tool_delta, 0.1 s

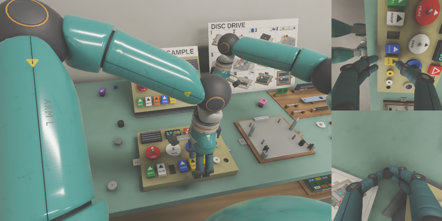R 213 497 626, 0 100 0, -75 -1 -66, 14, tips 0 -16 145, 12 14 147, -12 15 147. L 88 455 296, -2 100 -1, -20 0 98, 38, tips 0 28 146, 12 -27 147, -12 -26 146. Base. Camera 1319, 1 67 74, 100 -1 0

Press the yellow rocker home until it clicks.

R500500500500500500486t500510496i500493498m500491497 L500483504500499500501t500500500i500499500m500499500 B500500500
